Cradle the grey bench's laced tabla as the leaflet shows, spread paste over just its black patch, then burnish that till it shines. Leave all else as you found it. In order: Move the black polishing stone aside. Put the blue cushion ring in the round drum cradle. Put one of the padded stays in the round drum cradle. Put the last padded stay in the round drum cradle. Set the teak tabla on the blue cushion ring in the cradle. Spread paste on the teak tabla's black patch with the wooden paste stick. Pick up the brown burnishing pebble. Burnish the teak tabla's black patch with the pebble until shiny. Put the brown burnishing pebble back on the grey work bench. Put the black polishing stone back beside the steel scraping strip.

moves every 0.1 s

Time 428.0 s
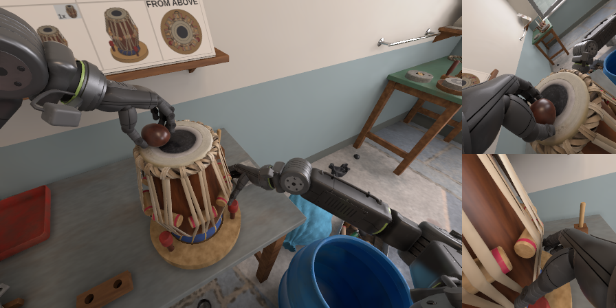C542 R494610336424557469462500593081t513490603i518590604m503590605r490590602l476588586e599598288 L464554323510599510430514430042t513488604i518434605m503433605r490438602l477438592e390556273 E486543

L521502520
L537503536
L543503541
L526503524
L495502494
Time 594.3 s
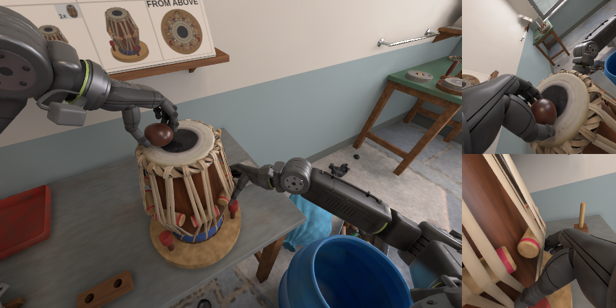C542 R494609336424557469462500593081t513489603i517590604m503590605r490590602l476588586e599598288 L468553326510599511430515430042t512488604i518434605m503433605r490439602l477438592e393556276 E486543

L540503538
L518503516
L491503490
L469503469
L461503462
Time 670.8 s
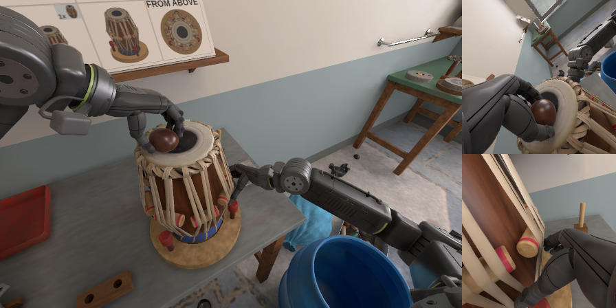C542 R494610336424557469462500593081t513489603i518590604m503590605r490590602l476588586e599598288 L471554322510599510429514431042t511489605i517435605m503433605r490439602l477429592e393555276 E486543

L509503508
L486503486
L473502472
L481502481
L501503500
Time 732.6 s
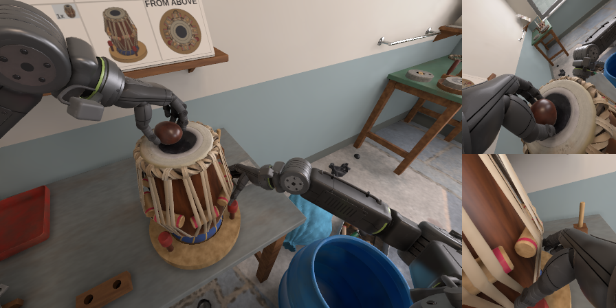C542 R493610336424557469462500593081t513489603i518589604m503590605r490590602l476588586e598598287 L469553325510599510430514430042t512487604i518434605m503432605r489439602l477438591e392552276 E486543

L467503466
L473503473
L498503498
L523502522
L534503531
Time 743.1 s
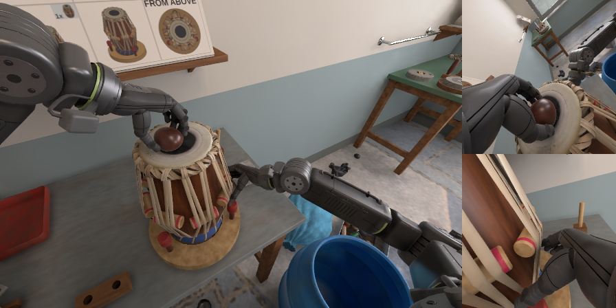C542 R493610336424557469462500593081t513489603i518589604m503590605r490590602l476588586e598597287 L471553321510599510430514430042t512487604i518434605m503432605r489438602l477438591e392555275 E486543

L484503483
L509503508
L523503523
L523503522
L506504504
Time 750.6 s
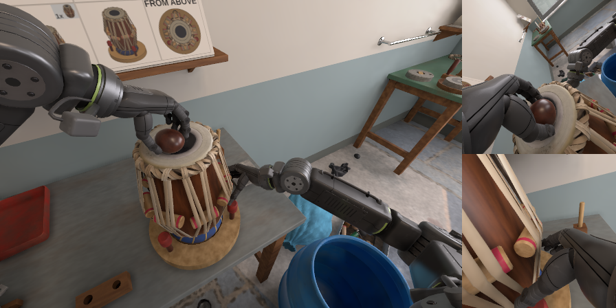C542 R493610336424557469462500593081t513489603i518589604m503590605r490590602l476588586e598598287 L471553318510599510430514430042t512488604i518434605m504432605r489438602l477438591e392554276 E486543

L488503487t503468491m500513497r502505499
L510503509
L530503528
L527503525
L505503503t501466490m500511497
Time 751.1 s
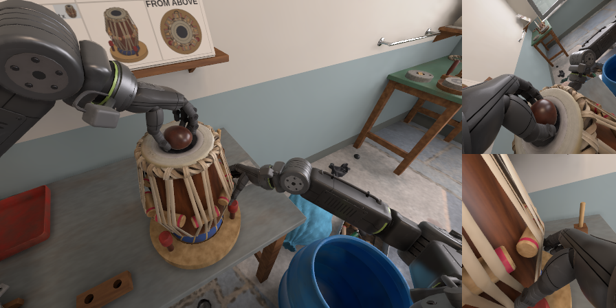C542 R493610336424557469462500593081t513489603i518589604m503590605r490590602l476588586e598598287 L476553323510599509430514430042t514489604i518435605m503433605r490439602l477438591e396554279 E486543

L481503480
L467503467
L477503477
L503503502
L523503522
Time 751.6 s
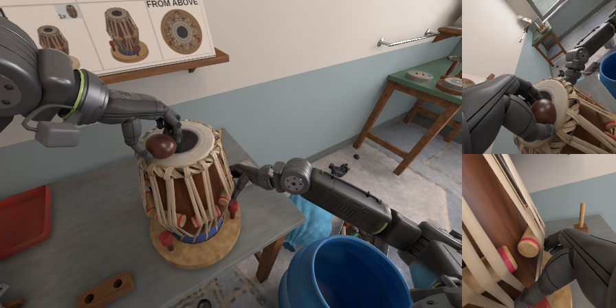C542 R494610336424557469462500593081t513489603i517590604m503590605r490590602l476588586e599598288 L470553317511599510431515430042t513488604i518434605m502433605r490439602l477438591e390555273 E486543

L528503527
L513503511
L488502486
L475502474
L480503479t500467490
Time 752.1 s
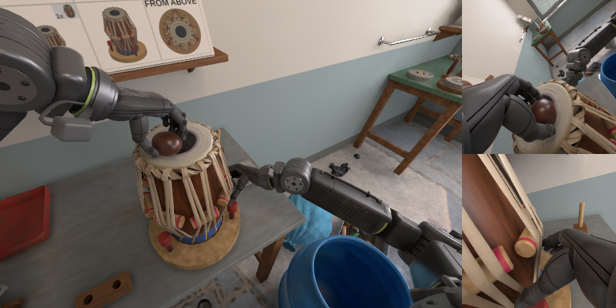C542 R493610336424557469462500593081t513489603i518589604m503590605r490590602l476588586e598597287 L471554318510599510430514430042t513488604i518434605m502433605r490439602l477438591e391555275 E486543

L499503498
L522503520
L525503524
L513504511
L489503488
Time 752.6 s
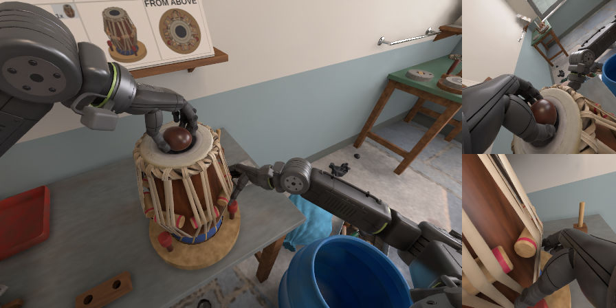C542 R493610336424557469462500593081t513489603i518589604m503590605r490590602l476588586e598598287 L475554321510599510430514430042t513488604i518434605m502433605r490438602l477438591e395554278 E486543

L470502469
L474503473
L497503496
L515504514
L517504516
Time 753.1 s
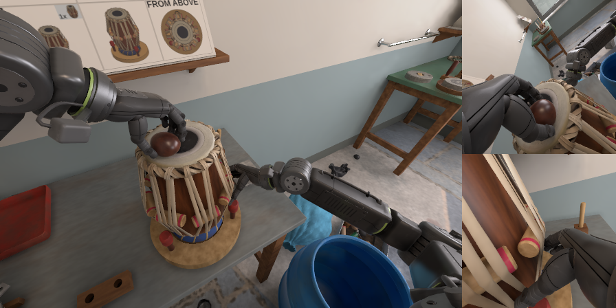C542 R494610336424557469462500593081t513489603i517590604m503590605r490590602l476588586e599598288 L472554318511599510430515430042t512488604i518435605m502433605r490439602l477438591e392555275 E486543

L510504509
hold
hold
hold
L493503493
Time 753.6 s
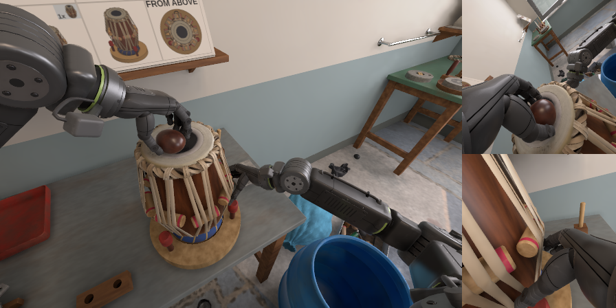C542 R494610336424557469462500593081t513489603i518589604m503590605r490590602l476588586e598598288 L473554319510599510430514430042t512488604i518435605m502433605r490439602l477438591e393554277 E486543

L479503479500501500500
L482503481
L502503500500501501500
L522503521
L531503530
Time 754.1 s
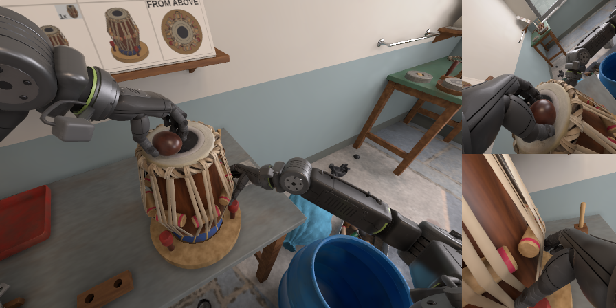C542 R494610336424557469462500593081t513489603i517590604m503590605r490590602l476588586e599598288 L473554319510599510430514430042t512488604i518434605m502433605r490438602l477438591e392555276 E486543

L519503517m502511498r500505499
L492503490
L475502474
L475502474
L493503493
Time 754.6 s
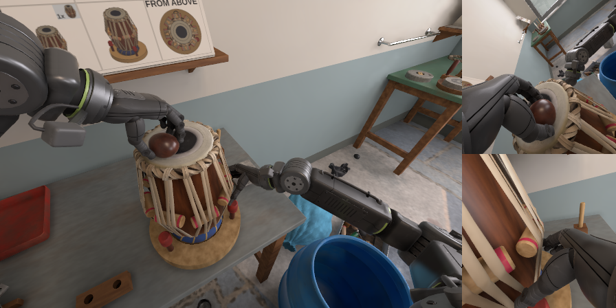C542 R494610336424557469462500593081t513489603i518589604m503590605r490590602l476588586e598598288 L470554316510599511430515430042t511488604i518434605m504432605r489438602l477438591e391555274 E486543

L517503516
L525503524
L517503515
L496503494
L475503474
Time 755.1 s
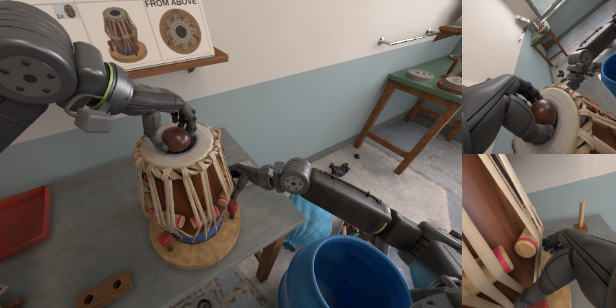C542 R493610336424557469462500593081t513489603i518589604m503590605r490590602l476588586e598598287 L475553320510599510430514430042t511488604i518434605m504432605r489438602l477438591e395554278 E486543

L475503474t503467490
L492503491
L515503514
L533503532
L526503524
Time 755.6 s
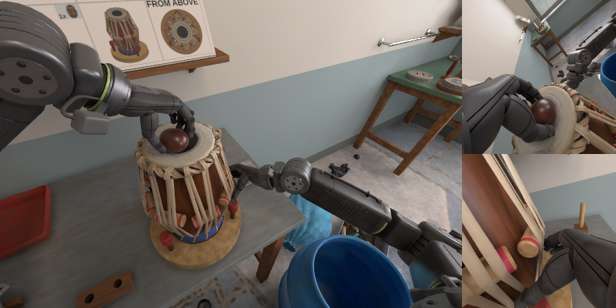C542 R494610336424557469462500593081t513489603i517590604m503590605r490590602l476588586e599598288 L474553320510599510430514430042t512488604i518435605m504433605r489439602l477438591e395554278 E486543

L501503499
L478503476
L469503468
L482503481
L507503507
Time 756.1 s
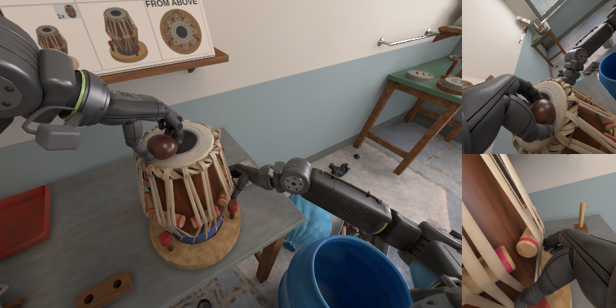C542 R494610336424557469462500593081t513489603i518589604m503590605r490590602l476588586e599598288 L470554315510599511430515430042t512488604i518434605m504432605r489438602l477438591e390555273 E486543

L524503523t504467490
L524503523
L507503505
L484503482
L476503475
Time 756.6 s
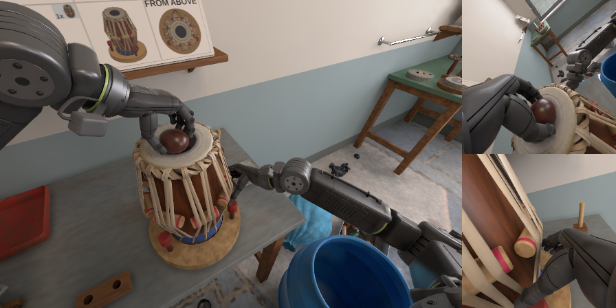C542 R493610336424557469462500593081t513489603i518589604m503590605r490590602l476588586e598598287 L473553318510599510430514430042t514487604i518434605m504432605r489439602l477438591e393554277 E486543

L484503483t501468490m500512497
L504503503
L525503524
L526503524
L509503507
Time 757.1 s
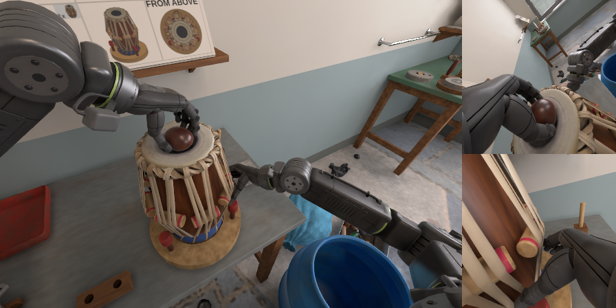C542 R494610336424557469462500593081t513489603i518589604m503590605r490590602l476588586e598598288 L476554321510599510429514431042t514488604i518434605m503433605r489439602l477438591e396554279 E486543

L485503483
L467502467
L474503474t500468491
L499503499
L523503521
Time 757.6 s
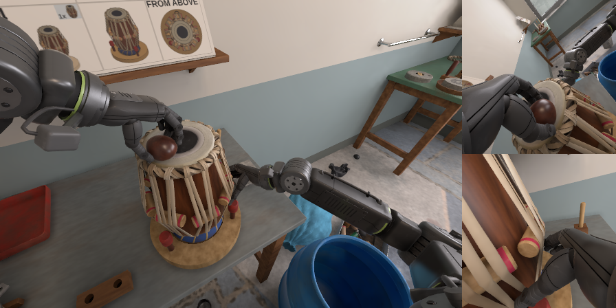C542 R494609336424557469462500593081t513489603i517590604m503590605r490590602l476588586e599598288 L471554316510599511430515431042t514488604i518435605m503433605r489439602l477438591e390555274 E486543

L532503530
L519503517
L493503491
L477503476t500466490m501510498
L476503476
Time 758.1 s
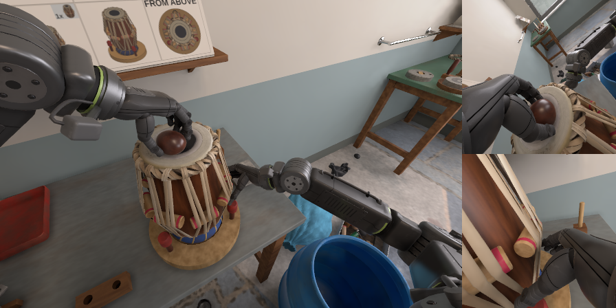C542 R493610336424557469462500593081t513489603i518589604m503590605r490590602l476588586e598597287 L473553318510599510430514430042t513488604i518434605m503432605r489439602l477438591e392554276 E486543

L493503492
L516503515
L524503523
L517503515
L496503494
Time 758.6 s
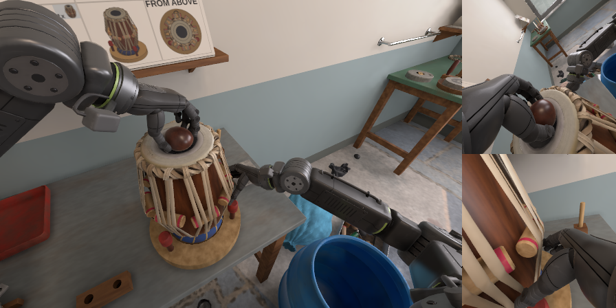C542 R494610336424557469462500593081t513489603i518589604m503590605r490590602l476588586e598598288 L476554321509599510429514430042t511488604i518435605m504433605r489438602l477438591e396553279 E486543

L475503474
L475503474
L492503491t503468491m500512498
L515503514
L533503532
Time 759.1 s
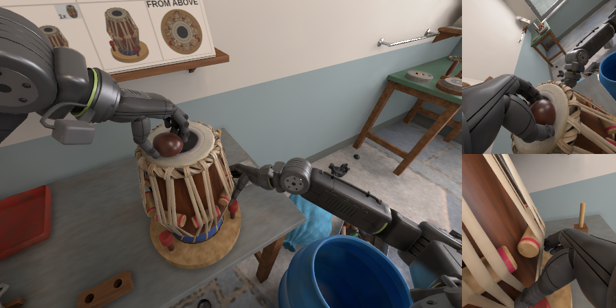C542 R494610336424557469462500593081t513489603i517590604m503590605r490590602l476588586e599598288 L474554318510599510430514431042t512488604i518435605m503433605r489439602l477438591e392554276 E486543

L526503524
L501503499
L478503476
L469503468
L482503481
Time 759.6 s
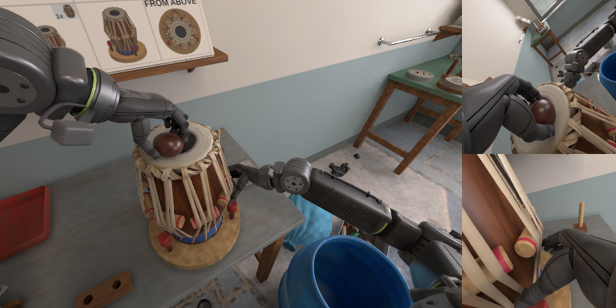C542 R493610336424557469462500593081t513489603i518589604m503590605r490590602l476588586e598597287 L471553315510599511430515430042t512488604i518434605m503433605r489438602l477438591e392554275 E486543

L507503507
L524503523
L524503523
L507503505
L484503482
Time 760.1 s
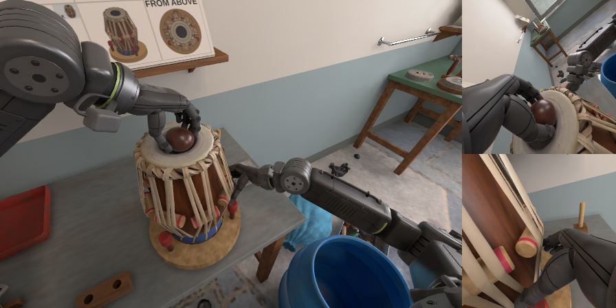C542 R493610336424557469462500593081t513489603i518589604m503590605r490590602l476588586e598598287 L476553320510599510429514430042t512488604i518435605m503433605r489439602l477438591e396553279 E486543

L476503475
L484503483
L504503504
L525503524
L526503524
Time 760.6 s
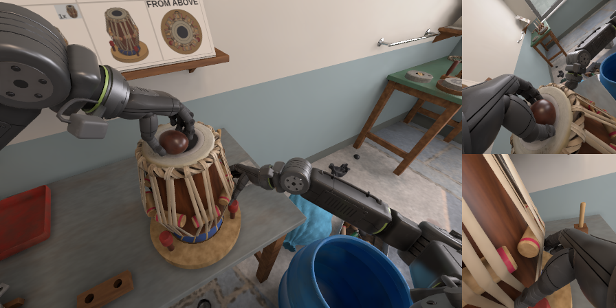C542 R494610336424557469462500593081t513489603i518590604m503590605r490590602l476588586e599598288 L476553320510599510430514430042t512488604i518435605m503433605r489439602l477438591e394554278 E486543

L509503507
L485503484
L467503467
L474503474
L499502499
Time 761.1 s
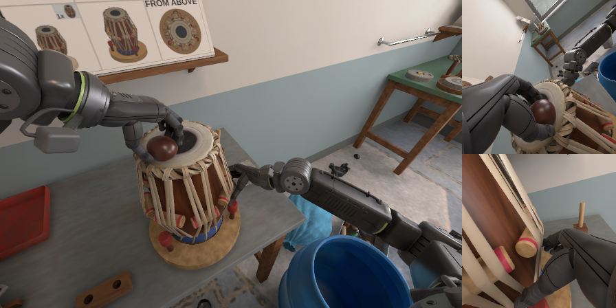C542 R494610336424557469462500593081t513489603i518589604m503590605r490590602l476588586e598598287 L470554314510599511430515430042t512488604i518434605m503433605r489438602l477438591e390554273 E486543

L519502517
L520503518
L512503509
hold
hold
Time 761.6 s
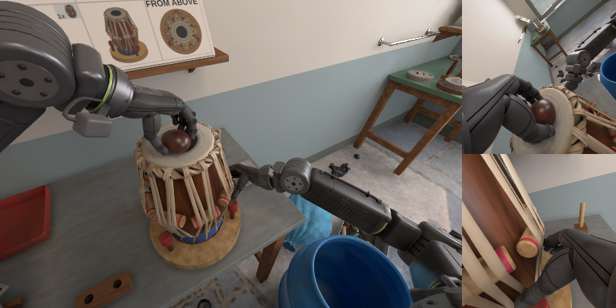C542 R494610336424557469462500593081t513489603i518589604m503590605r490590602l476588586e598598288 L475553319510599510430514430042t512488604i518435605m503433605r489439602l477438591e395553278 E486543

hold
L493503492
L478503477499500499500
L480503478
L500503497
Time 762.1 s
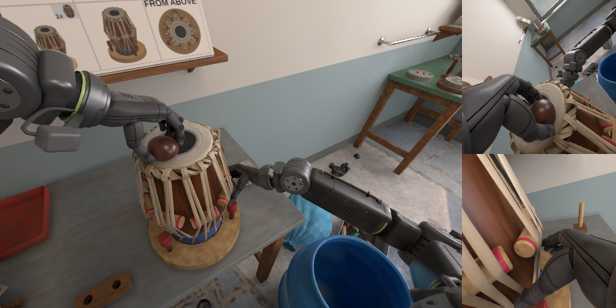C542 R494610336424557469462500593081t513489603i518589604m503590605r490590602l476588586e598598287 L470553314511599510430515430042t512488604i518434605m503432605r489438602l477438591e390554273 E486543

L522503519
L533503531
L521503519
L495503493
L477503476
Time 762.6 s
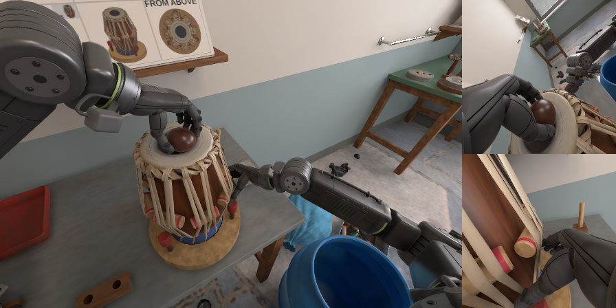C542 R493610336424557469462500593081t513489603i518589604m503590605r490590602l476588586e598598287 L477553320510599509430514430042t513488604i518434605m503433605r489439602l477438591e396553279 E486543

L475503474
L490503490
L514503513
L524503523
L519503517
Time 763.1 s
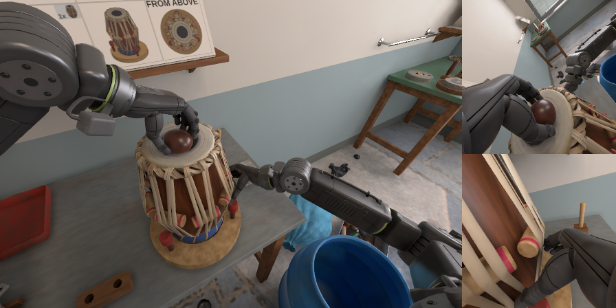C542 R494610336424557469462500593081t513489603i518589604m503590605r490590602l476588586e598598288 L477553320511599509430514430042t513488604i518435605m503433605r489439602l477438591e395554279 E486543

L499503497
L477503476
L475503474
L490503489
L513503512
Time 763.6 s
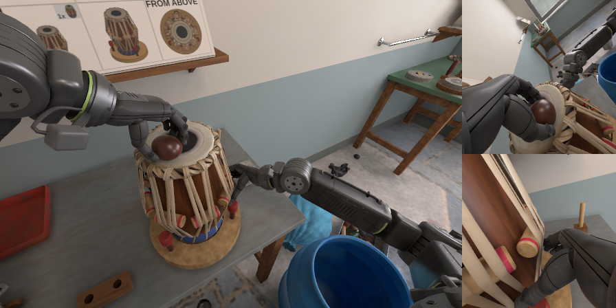C542 R494610336424557469462500593081t513489603i518589604m503590605r490590602l476588586e599598288 L473554315511599510430515430042t513488604i518435605m503433605r489439602l477438591e391554275 E486543

L532503531
L527503525t501466490
L502503500
L479503477
L467503467
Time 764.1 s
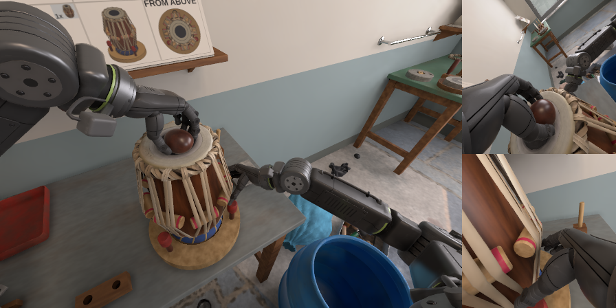C542 R493610336424557469462500593081t513489603i518589604m503590605r490590602l476588586e598597287 L475553317511599510430514430042t512488604i518434605m503432605r489438602l477438591e395554278 E486543

L480503479
L505503505
L524503522
L527503525
L510503508
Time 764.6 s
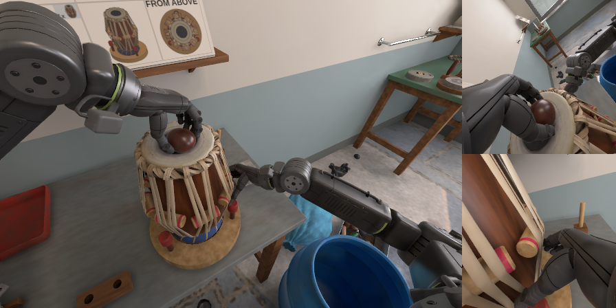C542 R493610336424557469462500593081t513489603i518589604m503590605r490590602l476588586e598598288 L478554320510599509430514430042t512488604i518435605m503433605r489438602l477438591e396553279 E486543

L485503484
L476503475
L482503482
L502503501
L523503522
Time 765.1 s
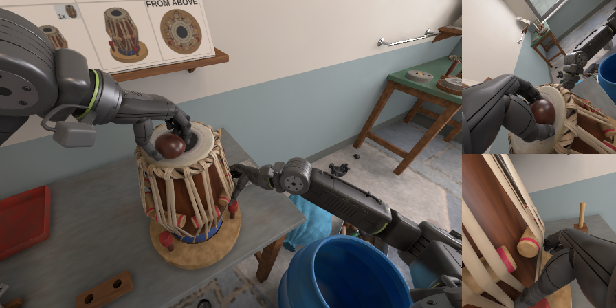C542 R494610336424557469462500593081t513489603i518589604m503590605r490590602l476588586e599598288 L474554316511599510430515430042t512488604i518435605m503432605r489438602l477438591e393554276 E486543

L526503524
L510503508
L487503485
L468503468
hold
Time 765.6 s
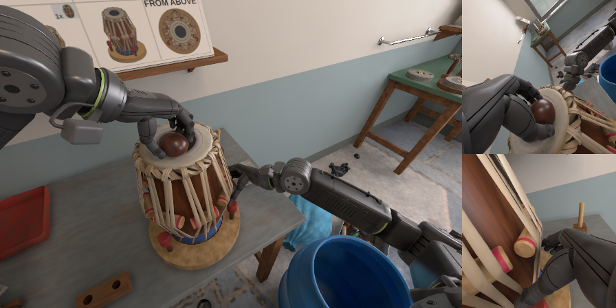C542 R493610336424557469462500593081t513489603i518589604m503590605r490590602l476588586e598597287 L473553315511599510430515430042t512487604i518434605m503432605r489438602l477438591e393554276 E486543

L497503497
L522502520
L534503532
L521503519
L495503493
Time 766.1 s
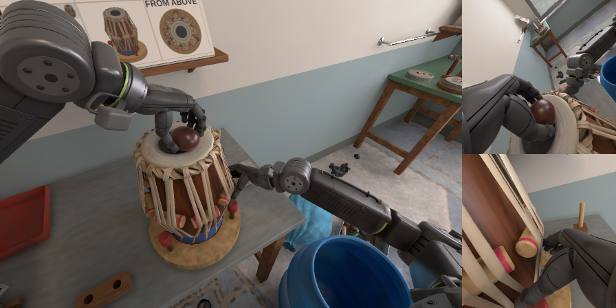C542 R493610336424557469462500593081t513489603i518589604m503590605r490590602l476588586e598598287 L479554321510599509430514430042t512488604i518434605m503432605r489438602l477438591e397553281 E486543

L477503476
L475503474
L490503490
L514503513
L524503523
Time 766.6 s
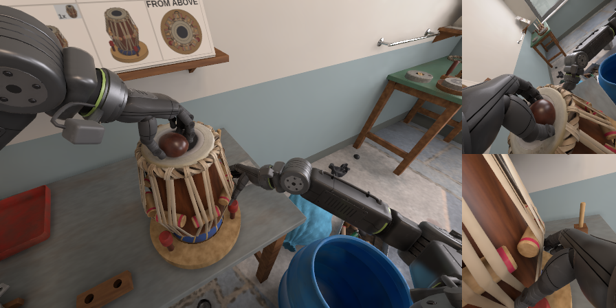C542 R494610336424557469462500593081t513489603i518590604m503590605r490590602l476588586e599598288 L476554318511599510430514430042t512488604i518434605m503432605r489438602l477438591e394554277 E486543

L518503516
L499503497
L477502476
L475503474
L490503489
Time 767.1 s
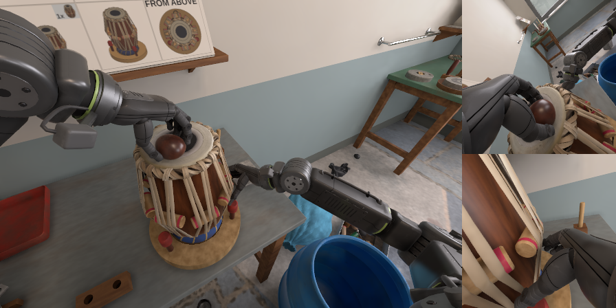C542 R494610336424557469462500593081t513489603i518589604m503590605r490590602l476588586e598598288 L473554314511599510430515430042t512488604i518434605m503432605r489438602l477438591e392554276 E486543

L513503513
L533503531
L527503525
L503503500
L479503477
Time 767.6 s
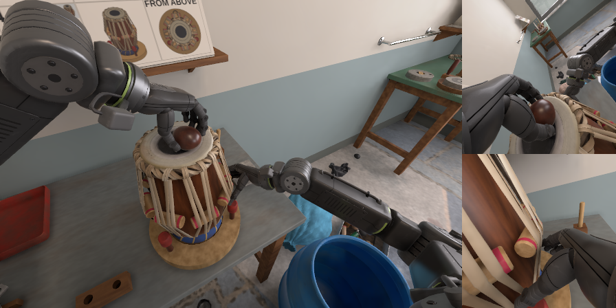C542 R493610336424557469462500593081t513489603i518589604m503590605r490590602l476588586e598598287 L479554320510599509430514430042t512487604i518434605m503432605r489438602l477438591e398553281 E486543

L467503467
L479503479
L506502505
L524503523499500501500
L527503525
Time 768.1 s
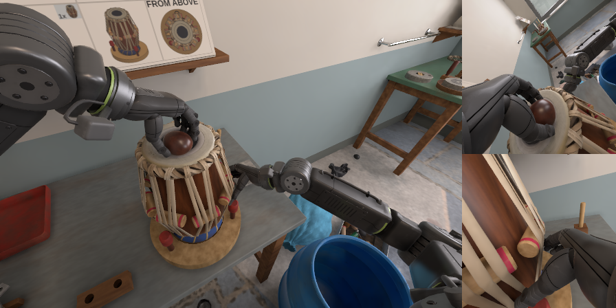C542 R494610336424557469462500593081t513489603i518590604m503590605r490590602l476588586e598598288 L478554319510599509430514430042t512488604i518435605m503432605r489438602l477438591e395554278 E486543

L510503508
L486503484
L479503478
L491503490
L505503504
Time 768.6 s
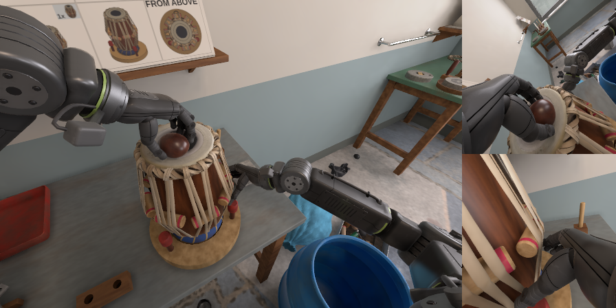C542 R494610336424557469462500593081t513489603i518589604m503590605r490590602l476588586e598598288 L475554317510599510430515430042t512488604i518434605m503432605r489438602l477438591e394554277 E486543

L509503508
hold
hold
hold
L503503502
L516503515
